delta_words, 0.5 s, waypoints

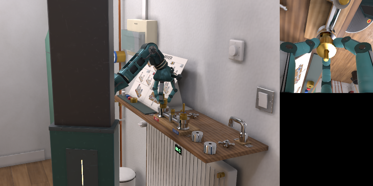R 111 409 1503, 0 100 0, -97 0 -22, 33, tips 0 -24 152, 21 12 152, -23 13 152. Base. Camera 1458, 0 24 97, 100 0 0

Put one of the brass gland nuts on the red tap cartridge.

R down 9 cw 10 close 15t500527486i468483480m532481480 B500500500
